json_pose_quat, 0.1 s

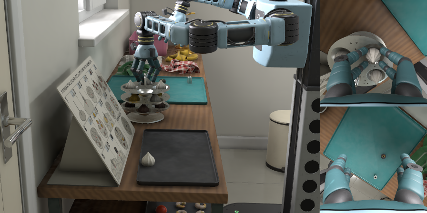R 460 -313 221, 28 20 -94, 58 -82 0, 112, tips 18 -66 131, 19 66 131, -19 66 131, -19 -66 131. L 542 74 138, 0 0 -100, -74 -67 0, 25, tips 18 21 131, 19 -20 131, -19 -21 131, -19 20 131. Base. Camera 400 1782 564, 5 -95 -30, -100 -5 1
{"right": {"position": [0.460, -0.313, 0.221], "rotation": [0.054, -0.938, -0.299, -0.167], "gripper": 0.112, "thumb": [0.018, -0.066, 0.131], "index": [0.019, 0.066, 0.131], "middle": [-0.019, 0.066, 0.131], "ring": [-0.019, -0.066, 0.131]}, "left": {"position": [0.542, 0.074, 0.138], "rotation": [0.000, -0.913, 0.408, 0.001], "gripper": 0.025, "thumb": [0.018, 0.021, 0.131], "index": [0.019, -0.020, 0.131], "middle": [-0.019, -0.021, 0.131], "ring": [-0.019, 0.020, 0.131]}, "base": [0.000, 0.000, 0.000]}

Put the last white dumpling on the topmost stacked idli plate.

{"right": {"gripper": 0.111, "index": [0.019, 0.067, 0.132], "middle": [-0.019, 0.065, 0.131]}, "left": {"position": [0.541, 0.076, 0.176], "rotation": [0.000, -0.914, 0.406, 0.001], "gripper": 0.027, "thumb": [0.018, 0.023, 0.131], "index": [0.019, -0.023, 0.131], "middle": [-0.019, -0.023, 0.131], "ring": [-0.019, 0.023, 0.131]}}
